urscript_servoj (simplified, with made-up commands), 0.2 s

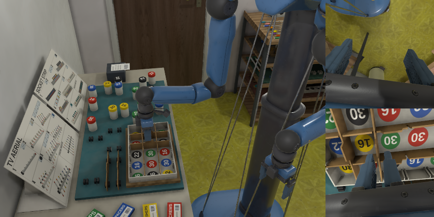R joints 15 -6 111 0 -104 11, 386 -299 102, 1 -1 -100, 44 90 0, 18. L joints -3 -45 138 0 -93 0, 169 211 117, 0 0 -100, 5 100 0, 94. Torso joints 831. Base. Camera 885 564 1042, -44 -65 -62, -81 58 -3
right: servoj([0.2635, -0.1040, 1.9319, -0.0060, -1.8213, 0.1902])
right: rq_move(206)
left: servoj([-0.0522, -0.7803, 2.4023, 0.0011, -1.6258, -0.0011])
left: rq_move(0)
set_torso([0.831])
set_base([0.000, 0.000, 0.0000])

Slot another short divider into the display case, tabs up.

right: servoj([0.2415, -0.0204, 1.8485, -0.0003, -1.8278, 0.0067])
right: rq_move(197)
left: servoj([-0.0533, -0.7781, 2.4014, 0.0010, -1.6277, 0.0000])
set_base([0.000, 0.000, -0.0001])
